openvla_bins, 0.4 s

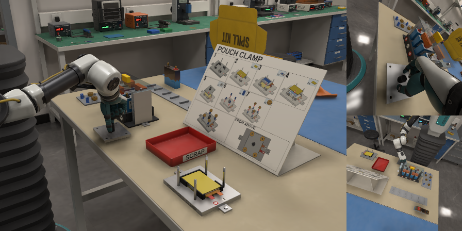R -206 32 1148, 1 92 39, -1 -39 92, 23, tips 15 20 125, 15 74 125, 6 43 75, -10 40 66, -21 39 60. Base. Camera 514, -1 -92 -40

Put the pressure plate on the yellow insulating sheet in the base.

128 128 128 128 128 128 29 128 132 128 128 125 128 128 128 128 128 128 128 128 128 128 128 128 128
